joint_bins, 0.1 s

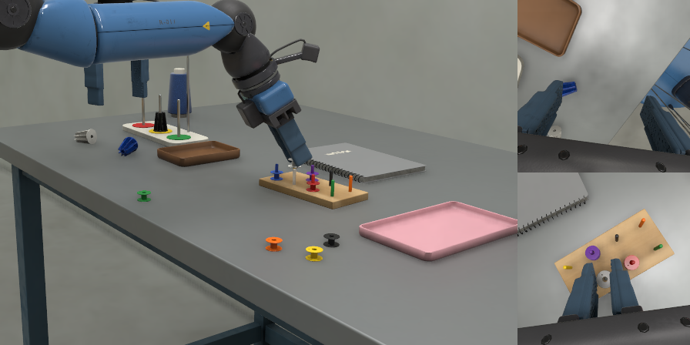R joints -5 26 66 -8 -63 -164, 700 -194 62, 49 -9 -87, -17 -99 0, 19. L joints -18 18 95 0 -113 133, 514 78 126, 1 0 -100, -90 -43 -1, 94. Torso joints 777. Camera 87 -1111 323, 49 83 -26, 86 -51 2

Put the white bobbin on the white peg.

128 128 127 128 129 128 1 128 128 128 128 128 128 255 128
